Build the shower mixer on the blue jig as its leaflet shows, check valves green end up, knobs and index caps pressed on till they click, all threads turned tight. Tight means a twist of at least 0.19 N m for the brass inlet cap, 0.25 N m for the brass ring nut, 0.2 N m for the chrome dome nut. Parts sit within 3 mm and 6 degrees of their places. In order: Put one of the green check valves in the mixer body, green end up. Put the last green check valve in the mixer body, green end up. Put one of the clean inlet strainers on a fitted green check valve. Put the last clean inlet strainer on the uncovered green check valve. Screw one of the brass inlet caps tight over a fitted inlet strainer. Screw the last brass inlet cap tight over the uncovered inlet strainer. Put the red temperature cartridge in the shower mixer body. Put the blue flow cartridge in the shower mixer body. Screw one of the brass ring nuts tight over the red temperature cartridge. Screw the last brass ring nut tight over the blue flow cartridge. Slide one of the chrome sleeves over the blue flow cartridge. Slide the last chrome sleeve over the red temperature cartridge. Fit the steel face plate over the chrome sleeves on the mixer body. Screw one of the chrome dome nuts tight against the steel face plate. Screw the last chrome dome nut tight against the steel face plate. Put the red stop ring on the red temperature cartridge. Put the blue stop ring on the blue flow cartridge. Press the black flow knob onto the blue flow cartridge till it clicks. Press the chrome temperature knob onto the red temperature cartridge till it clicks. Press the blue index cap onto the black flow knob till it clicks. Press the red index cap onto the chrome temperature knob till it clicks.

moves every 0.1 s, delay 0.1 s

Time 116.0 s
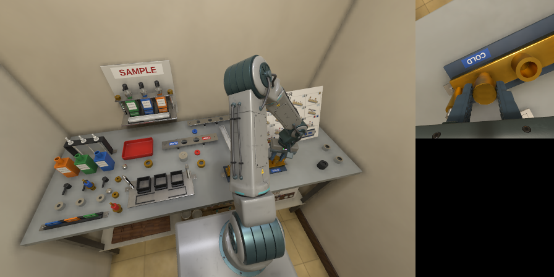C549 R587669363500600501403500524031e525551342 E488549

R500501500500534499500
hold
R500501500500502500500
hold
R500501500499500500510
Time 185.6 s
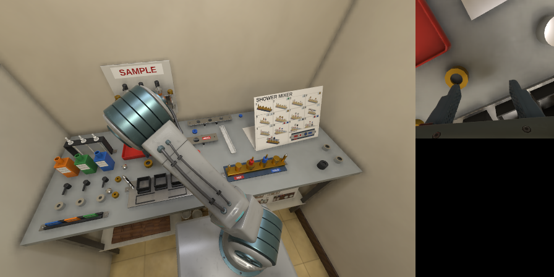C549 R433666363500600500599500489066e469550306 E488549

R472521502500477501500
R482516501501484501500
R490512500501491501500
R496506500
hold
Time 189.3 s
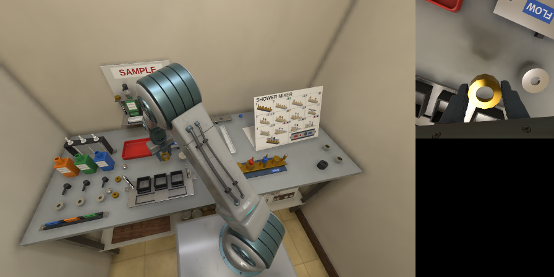C549 R451663363499600501574500567043e485542312 E488549

R554486498500472500500
R555488498500471500500
R554489498500471499500
R554489498500472499500
R554490498499472499500
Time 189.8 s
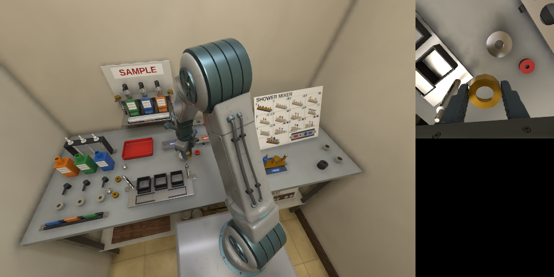C549 R479656363499600501531499595043e505532311 E488549

R555491498499471500500
R555492498500471500500
R554492498500471500500
R554492498500471499500
R555493499500471499500
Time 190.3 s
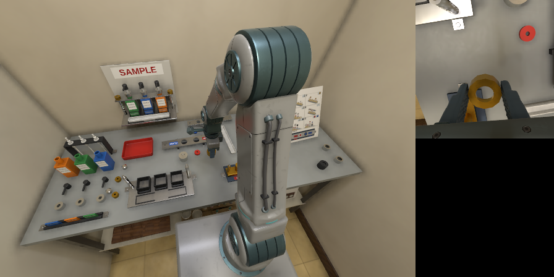C549 R507652362499600501480499598043e522526306 E488549

R555494498500471500500
R555495498500471500500
R555495498500471500500
R554496498500471500500
R552497498500472499500
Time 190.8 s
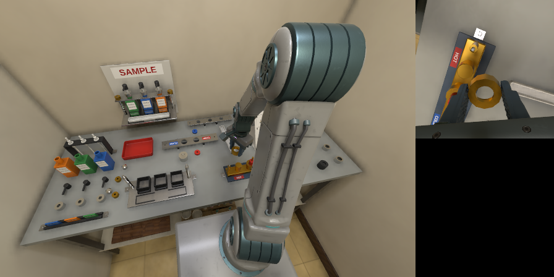C549 R536649360500600500434499575043e534524302 E488549

R541498499500478499500e511501501
R529499499500485500500
R521500499500488500500
R521500499500489500500
R521500500500489500500e519502498
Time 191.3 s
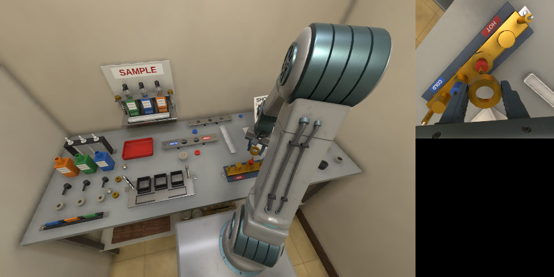C549 R556648360500600500411500546043e541525302 E488549

R520501500500489500500e531503495
R521503499500489500500e537505492
R521503499501489500500e538507491
R519503500501490500500e535508491
R515504500501493500500e527507495
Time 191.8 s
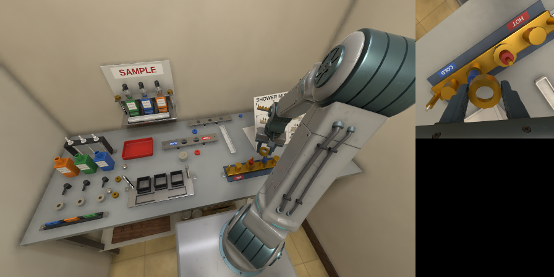C549 R567649359500600500404500528043e556527300 E488549

R510506500500495500500e518506498
hold
R501501500
hold
hold
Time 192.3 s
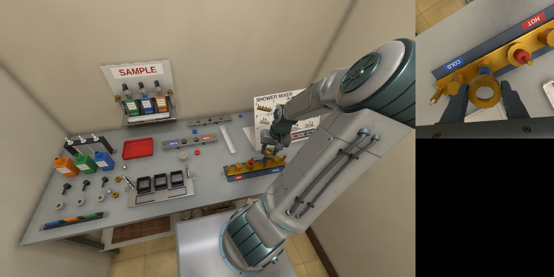C549 R572651359500600500402500520043e564529298 E488549

R500509499e508504504
R500517499e516509507
R500520499e519511508
R500517500e518511507
R499516500e517511506
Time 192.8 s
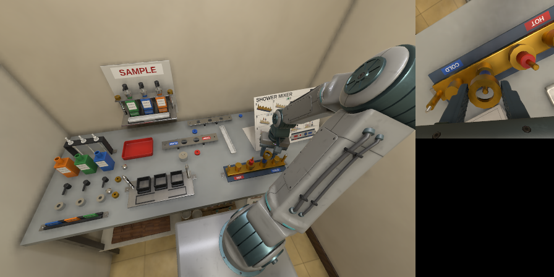C549 R572657359500600500402500520043e569533301 E488549

R500515500e515511506
R500512500e510508505
R500509500
R500509500
R500510500
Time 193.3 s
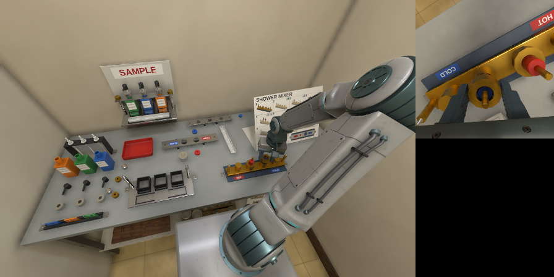C549 R572664359500600500402500520043e576537304 E488549

R500510500
R500508500
R500507500
R500506500
hold
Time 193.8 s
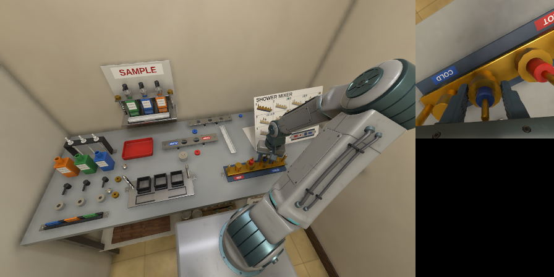C549 R572669359500600500402500520043e577540307 E488549

hold
R500501500500523500500
R500501500500545500500
R500501500500556500500
R500501500500557500500
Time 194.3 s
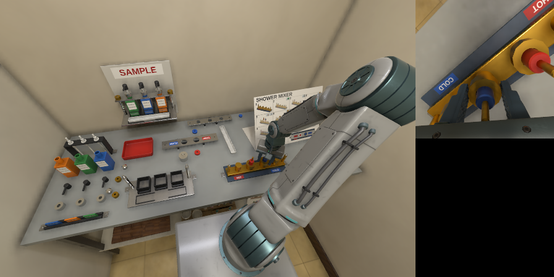C549 R572669359500600500413500548043e574539309 E488549

R500501500500557500500
R500501500500557500500
R500501500500557500500
R500501500500557500500
R500501500500557500500
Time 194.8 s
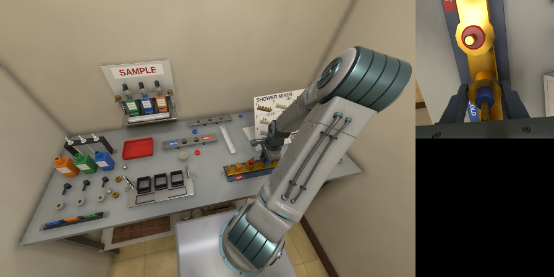C549 R572669360500600501496499600043e564536313 E488549

R500501500500557500500
R501501500500557500500
R501501500499557500500
R501501500499557500500
R501501500500557500500
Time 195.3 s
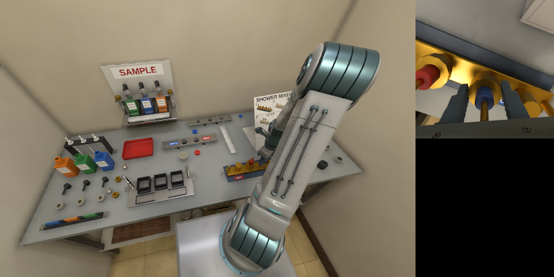C549 R572669360500600501583499555043e556535318 E488549

R501501500500557500500
R501501500500557500500
R501501499500557500500
R501501499500557500500
R501501499500557500500
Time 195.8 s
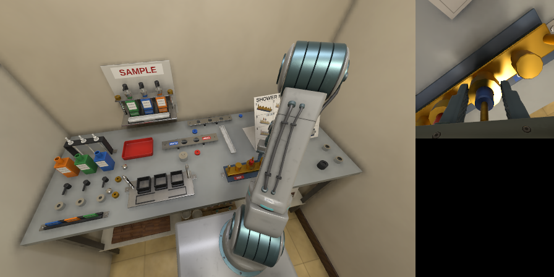C549 R572669360500600501591500457043e547535322 E488549

R500501499500557500500
R500501499500557500500
R500501499500557500500
R500501499500557500500
R500501499500557500500
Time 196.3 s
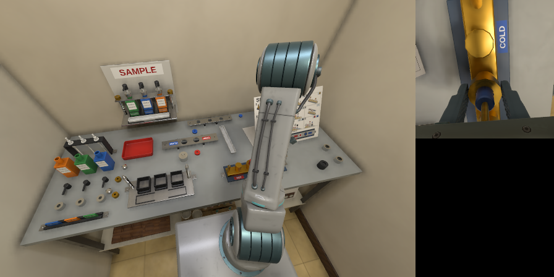C549 R572669360500600500510500401043e538537326 E488549

R500501499500557500500
R500501499500556500500
R500501499500556500500
R500501500500557499500
R500501500500557499500
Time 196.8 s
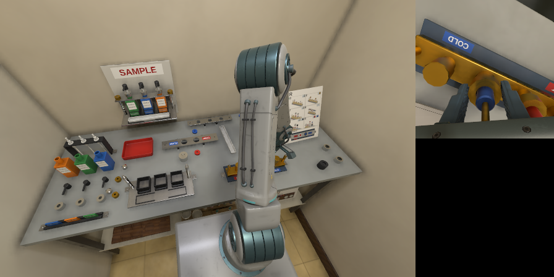C549 R572670359500600501420500439043e528540331 E488549

R500501500500557500500
R500501500500557499500
R500501500500553499500
R501500500500534500500
hold
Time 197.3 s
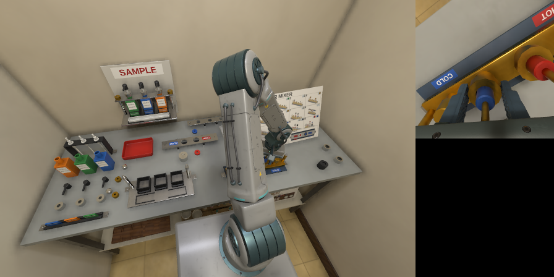C549 R571670359500600501406500535043e517546336 E488549

hold
hold
R501501500500500499510
R501501500500500499509
R500501500500499500500
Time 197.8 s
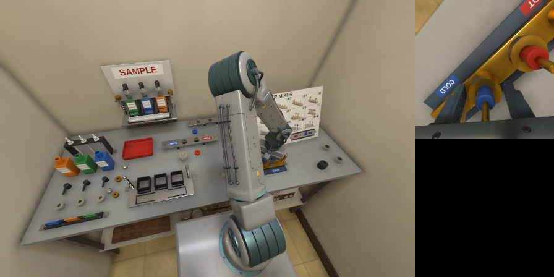C549 R572670359500600501411500546053e516547337 E488549

hold
R500499500500487500500
R500500500500466500500
R501500500500450500500
R501500499500444500500
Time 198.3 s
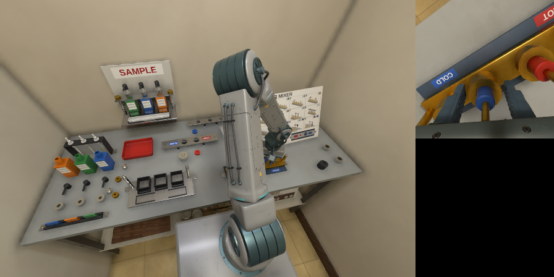C549 R572670359500600501401500516052e518545335 E488549

R500499500500443500500
R500499500500443500500
R501500500499444500500
R500500500499444500500
R500500501500444500500
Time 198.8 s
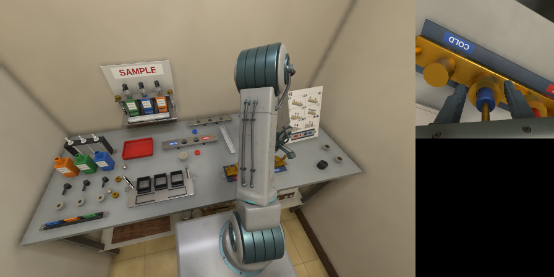C549 R572670359501600500435501424052e529540330 E488549

R500500500500443501500
R500500500500443501500
R500500501500444500500
R500500500500444500500
R500499500500444500500
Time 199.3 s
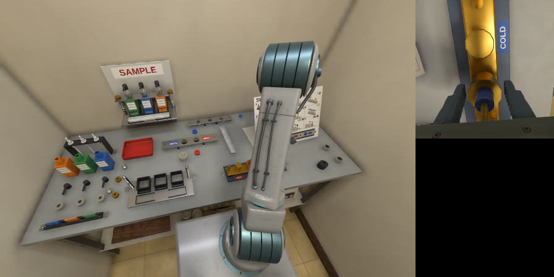C549 R572670360500600501531500405052e539537326 E488549

R500500500500444500500
R499500500500444500500
R499500500500443500500
R500500500500443500500
R500500500499444500500
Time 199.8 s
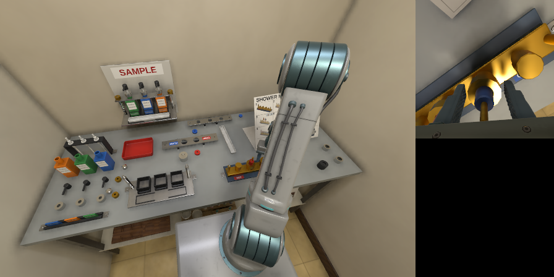C549 R572670360500600501598500478052e548535321 E488549

R500500501500444500500
R499500500500444500500
R500500499500444500500
R499500500500444500500
R500500500500444500500
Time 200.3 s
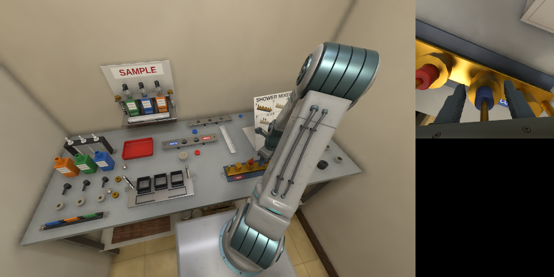C549 R572670360501600500570499572052e557535317 E488549

R500500499500444500500
R500500499500443500500
R500500499500443501500
R500500500500444501500
R500500500500444500500
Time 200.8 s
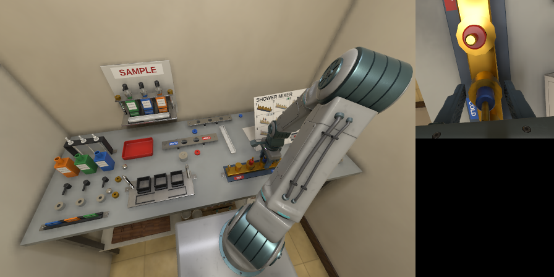C549 R572670359500600500475500597052e566537313 E488549

R500500500500444500500
R500500499500444500500
R501500499501444500500e516505492
R500500500501456500500
R499500500500477500500
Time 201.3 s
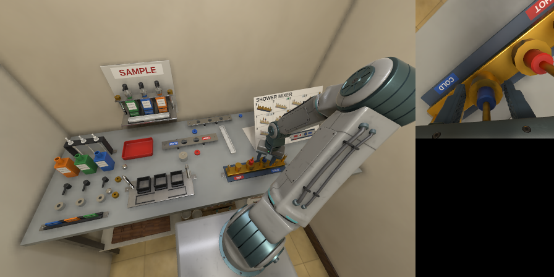C549 R572670359501600501405500531052e575539309 E488549

hold
hold
hold
R500500500500501500460
R500500500500501500460
R500500500500500500460
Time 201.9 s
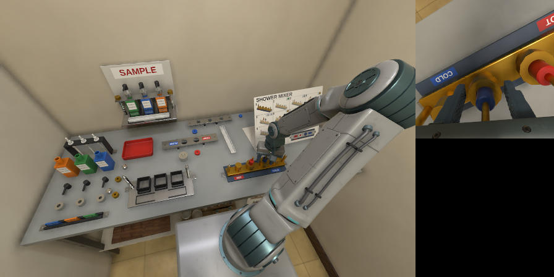C549 R572670359501600500402500520044e577540308 E488549

R500500500500500500490
R500500500500500500490
R500500500500500500490
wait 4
R500500500500523500500
R500500500500545500500
R500500500500556500500
